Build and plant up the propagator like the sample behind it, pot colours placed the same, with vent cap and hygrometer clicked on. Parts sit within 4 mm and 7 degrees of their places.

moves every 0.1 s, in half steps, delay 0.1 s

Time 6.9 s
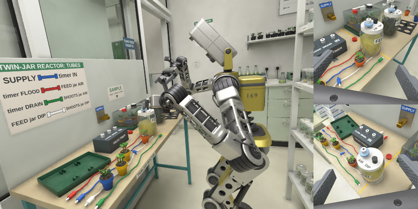C512 R504522518427555459448495586110e563546585 L496543436467537587594520527110e562574372

hold
R500494500 L500494500
R500482500e500482500 L500482500e500482500
R500464500e500464500 L500466500e500464500
R500452500e498454501 L500452500e497454499
R500450500e497452499 L500450500e495454498
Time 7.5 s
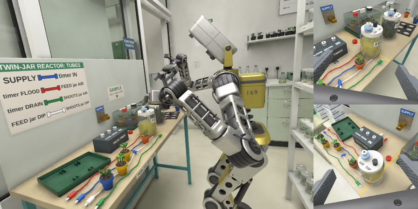C512 R504515518427555459448495586110e563539585 L496536436467537587594520527110e561567371

R500454500e497456499 L500454500e497456499
R500458500e500460500 L500458500e500458500
R500466500e503464501 L500464500e505462502
R500478500e505474502 L500478500e508472505
hold
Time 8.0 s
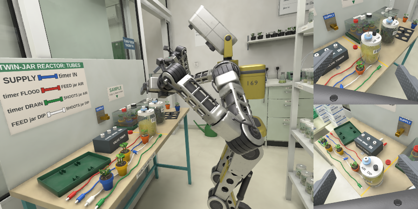C512 R504505518427555459448495586110e563530584 L496526436467537587594520527110e561558371

hold
hold
hold
hold
R506508521501508497500
R513518546504516492500
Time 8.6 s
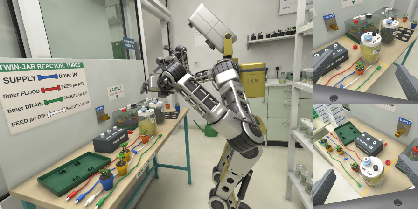C512 R504505519427555460449495586110e564529585 L496525436467537587594520527110e562557372

R520526572505524490500
R524530585504530488500
R530534587503532486500
R533534584503532486500
R536534583503532484500e562490541
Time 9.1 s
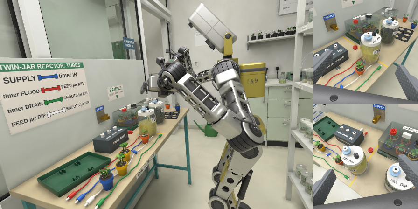C512 R510512537426563478469496595110e574530593 L496525436467537587594520527110e562557372

R540534581503532484500e568484541
R544534580501532485500e567486533
R545534577499532485500e576482532
R548534574499532485500e579480529
R550532573499532485500
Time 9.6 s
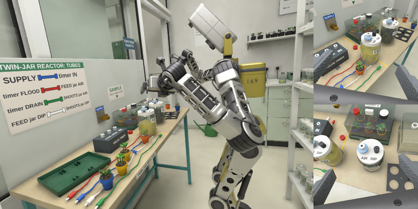C512 R521522559432573500498498600110e592527603 L496525436467537587594520527110e562557372

R553534570498532484500
R557534569496532484500
R562534565495532487500
R564534564495532487500
R565532562495532485500
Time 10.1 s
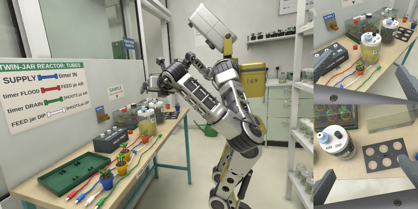C512 R538532580447583518531499595110e619522607 L496525436467537587594520527110e562557372

R566532559493532486500
R571532555491530488500
R570530551492528490500
R557524539495524491500
R542518527495518493500
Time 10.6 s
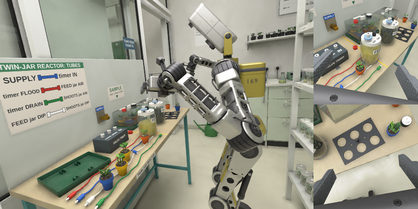C512 R556540595463589525556500583110e644506602 L496525436467537587594520527110e562557372

R523510515
hold
hold
hold
hold
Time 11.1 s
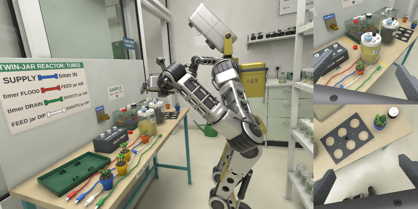C512 R560542597466591525560500580110e648502600 L496525436467537587594520527110e562557372

R500500500500502500500
L498500501499500503500
L491500503496500506500
L482498509492500513500
L472498512489500521500
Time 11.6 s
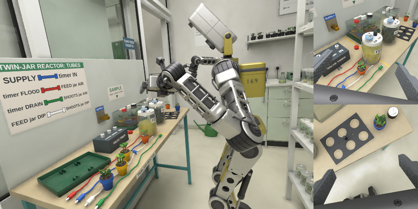C512 R560542597466591526561500579110e648503600 L494525437465538586593525527110e560556371

L465496515483500530500
L457494516477500536500
L450492520471500544500
L444488522468502552500
L441482524462504559500e461464491
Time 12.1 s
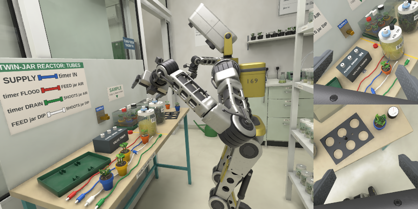C512 R560542597466591526561500579110e648503600 L482523442451541577577562515110e553549369

L438476523454504568500e459460493
L439468524449506576500e461452493
L444460527442510581500e464444490
L448454527436512587500e467438491
L455448527430514594500e472434493
